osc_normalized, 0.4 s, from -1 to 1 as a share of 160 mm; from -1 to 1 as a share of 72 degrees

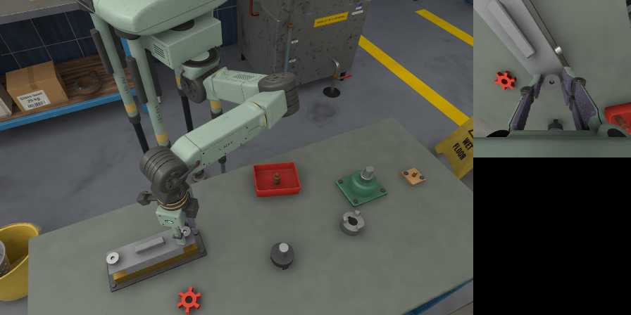R 589 -363 955, 0 0 -100, -57 82 0, 36. Base. Camera 958 -509 1670, -48 43 -77, 68 73 -2

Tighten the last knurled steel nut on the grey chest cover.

[0.000, -0.001, 0.002, 0.000, 0.000, 0.686, 0.40, 0.000, 0.000, 0.000]
